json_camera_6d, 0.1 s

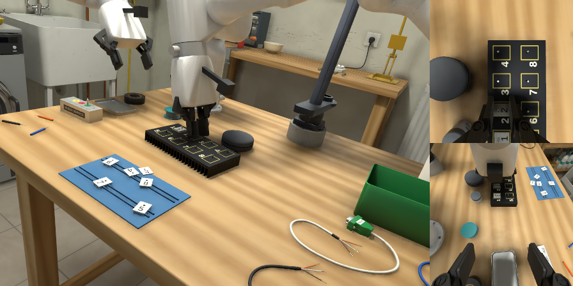R -208 -206 793, 33 94 -8, -67 18 -72, 80. L -39 -38 700, 9 98 20, -66 21 -72, 24. Camera 304, 15 -90 -40
{"right": {"position": [-0.208, -0.206, 0.793], "rotation": [0.662, -0.292, -0.690, -0.672, 0.175, -0.719], "gripper": 0.080}, "left": {"position": [-0.039, -0.038, 0.700], "rotation": [0.743, 0.070, -0.666, -0.664, 0.208, -0.719], "gripper": 0.024}}

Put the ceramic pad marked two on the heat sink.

{"right": {"position": [-0.208, -0.206, 0.793], "rotation": [0.662, -0.292, -0.690, -0.672, 0.176, -0.719], "gripper": 0.080}, "left": {"position": [-0.039, -0.037, 0.700], "rotation": [0.742, 0.070, -0.666, -0.664, 0.209, -0.718], "gripper": 0.039}}
